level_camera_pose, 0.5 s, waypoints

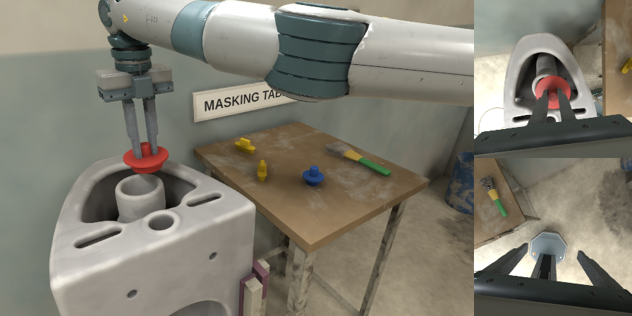R 762 154 744, 0 100 0, 100 0 3, 128. L -183 293 581, 1 100 1, 82 -1 57, 22. Base. Camera 476, 1 47 88, 100 -2 0
R691538436500600500600500503128 L454573395501600501582499557022 B500500500

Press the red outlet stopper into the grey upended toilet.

R690538436500600500600500503128 L449578391500600500582500557001
